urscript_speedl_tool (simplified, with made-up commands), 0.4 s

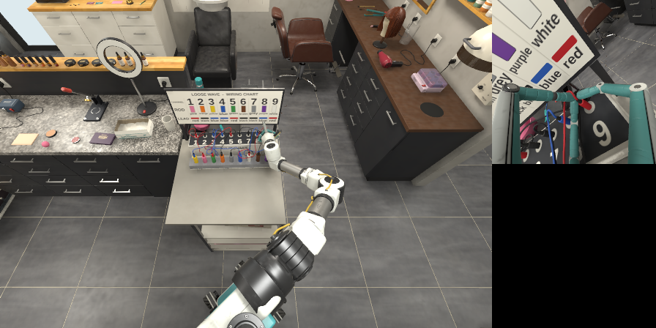R 116 1014 907, -6 40 91, 28 88 -37, 3, tips 0 -3 169, 11 6 168, -6 4 169. Base. Head -42 57. Camera 2043, 0 85 53, 100 0 0

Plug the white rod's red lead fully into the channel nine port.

speedl(in_tool([0.005, 0.001, -0.001, 0.00, 0.00, 0.00]), a=5)
rq_move(255)
set_thumb([0.000, 0.004, -0.006])
set_index([-0.015, -0.008, -0.005])
set_middle([0.015, -0.006, -0.006])
set_base([0.000, 0.000, 0.000])
set_head([0.00, 0.00])
